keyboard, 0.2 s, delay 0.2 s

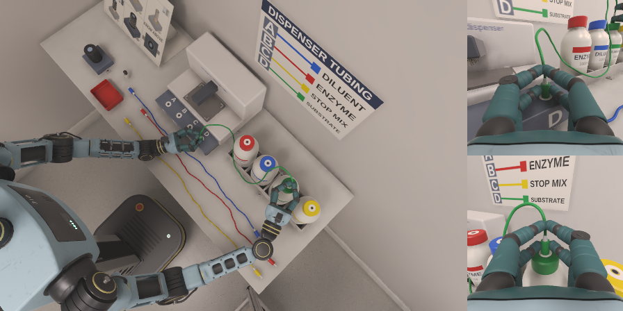R 194 953 150, 43 -10 90, 90 -3 -43, 0, tips 19 -5 131, 19 7 132, -19 13 131, -19 -12 130. L -133 1110 370, 97 -14 22, 23 5 -97, 0, tips 19 1 130, 19 -8 132, -19 -12 131, -19 13 131. Base. Camera 1197, 1 97 26, 100 -1 0

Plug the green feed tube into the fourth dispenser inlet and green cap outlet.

R> s1
